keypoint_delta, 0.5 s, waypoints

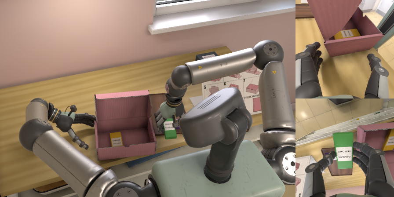R 119 936 888, -3 99 13, -99 -1 -16, 42, tips 0 -32 145, 23 29 147, 0 28 147, -23 28 147. L -215 1013 902, 84 53 -10, -11 -1 -99, 123, tips 0 71 145, 23 -70 147, 0 -70 146, -23 -69 146. Base. Camera 1920, 2 67 75, 100 -3 0

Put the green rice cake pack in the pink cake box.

R400500471485500496515500500t500511497i500495499m500494499r500494499 L499500500500502496500500505t500501500i500500500m500500500r500500500 B500500500
